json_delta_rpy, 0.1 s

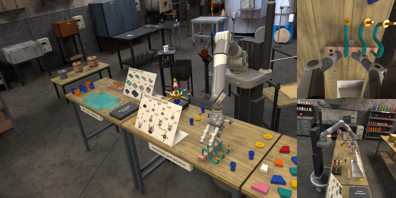R 596 295 983, 7 2 -100, 97 22 7, 27, tips 0 -26 176, 30 125 157, 0 24 178, -30 123 158. Base. Camera 1508 1206 1958, -40 -79 -46, -85 51 -14

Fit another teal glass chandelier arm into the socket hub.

{"arm": {"position": {"x": -0.6, "y": -0.1, "z": -6.7}, "grip": 0.13, "thumb": {"thumb_x": 0.0, "thumb_y": -2.7, "thumb_z": 1.0}, "index": {"index_x": 0.0, "index_y": 2.0, "index_z": -1.0}, "middle": {"middle_x": 0.0, "middle_y": 5.6, "middle_z": 2.0}, "ring": {"ring_x": 0.0, "ring_y": 2.0, "ring_z": -1.0}}}
